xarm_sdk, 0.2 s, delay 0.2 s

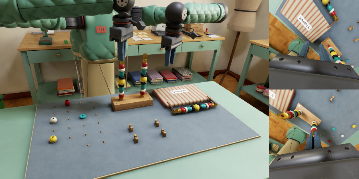R 720 -129 242, 0 0 -100, 67 -74 0, 4. L 725 102 194, 0 0 -100, 48 -88 0, 34. Camera 1409 -410 500, -79 39 -48, 43 90 4
right.set_servo_cartesian([720.0, -129.3, 242.3, 180.0, 0.0, 42.4])
right.set_gripper_position(30)
left.set_servo_cartesian([725.5, 101.7, 194.2, -180.0, -0.1, 28.5])
left.set_gripper_position(265)

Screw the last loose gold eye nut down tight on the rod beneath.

right.set_servo_cartesian([719.3, -129.9, 242.7, 179.9, 0.0, -2.9])
right.set_gripper_position(38)
left.set_servo_cartesian([725.5, 101.9, 194.0, -180.0, -0.1, 28.5])
